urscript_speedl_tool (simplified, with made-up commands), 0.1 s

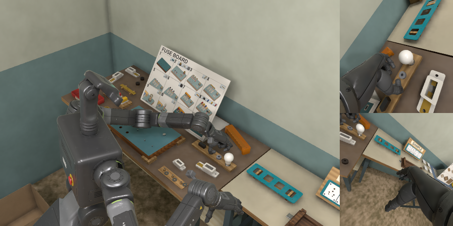R 195 1100 817, 0 100 0, 88 0 47, 96, tips 15 -12 123, 21 106 124, 4 106 125, -13 107 122, -28 104 102. L 247 1226 1260, -1 100 0, -97 -1 -23, 22, tips 16 -21 106, 17 -73 107, 6 -43 74, -10 -40 66, -21 -39 60. Base. Camera 1272, 1 62 79, 100 -1 0

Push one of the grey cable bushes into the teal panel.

right: speedl(in_tool([0.000, 0.000, 0.000, 0.00, 0.00, 0.00]), a=5)
right: rq_move(0)
right: set_thumb([0.000, 0.000, 0.000])
right: set_index([0.000, 0.000, 0.000])
right: set_middle([0.000, 0.000, 0.000])
right: set_ring([0.000, 0.000, 0.000])
right: set_little([0.000, 0.000, 0.000])
left: speedl(in_tool([0.019, 0.005, 0.060, 0.00, 0.00, 0.00]), a=5)
left: rq_move(196)
left: set_thumb([0.000, 0.000, 0.000])
left: set_index([0.000, 0.000, 0.000])
left: set_middle([0.000, 0.000, 0.000])
left: set_ring([0.000, 0.000, 0.000])
left: set_little([0.000, 0.000, 0.000])
set_base([0.000, 0.000, 0.00])
